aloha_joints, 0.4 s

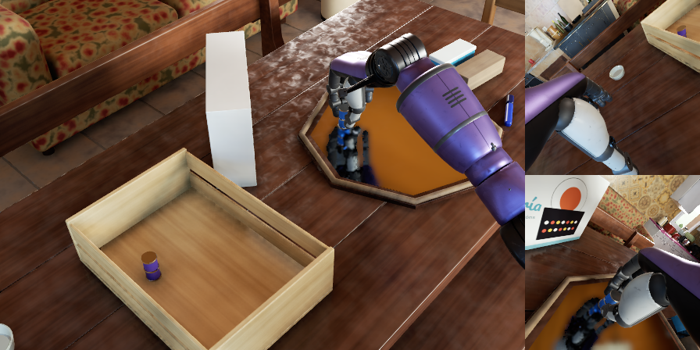R joints 94 44 -32 47 35 -71 13, 1078 -860 812, 13 -7 -99, 89 -43 15, 20, tips 26 58 218, 37 106 220, 7 102 219, -22 97 213, -48 100 191. L joints 94 26 -43 109 49 -117 54, 818 196 901, 0 0 -100, -100 0 0, 168, tips 26 19 216, 37 -182 218, 7 -183 219, -22 -184 213, -49 -181 180. Torso joints 143. Camera 292 199 1790, 54 -51 -67, -72 -69 -5
[1.644, 0.450, -0.757, 1.902, 0.860, -2.034, 0.946, 1.00, 0.026, 0.019, 0.216, 0.037, -0.182, 0.218, 0.007, -0.183, 0.219, -0.022, -0.184, 0.213, -0.049, -0.181, 0.180, 1.639, 0.760, -0.556, 0.826, 0.619, -1.234, 0.232, 0.12, 0.026, 0.058, 0.218, 0.037, 0.106, 0.220, 0.007, 0.102, 0.219, -0.022, 0.097, 0.213, -0.048, 0.100, 0.191, 0.143]

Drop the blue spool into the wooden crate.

[1.644, 0.451, -0.757, 1.902, 0.860, -2.034, 0.946, 1.00, 0.026, 0.019, 0.216, 0.037, -0.182, 0.218, 0.007, -0.183, 0.219, -0.022, -0.184, 0.213, -0.049, -0.181, 0.180, 1.668, 0.754, -0.557, 0.815, 0.613, -1.252, 0.223, 0.03, 0.028, 0.070, 0.215, 0.036, 0.097, 0.217, 0.007, 0.099, 0.218, -0.021, 0.097, 0.213, -0.048, 0.101, 0.191, 0.143]
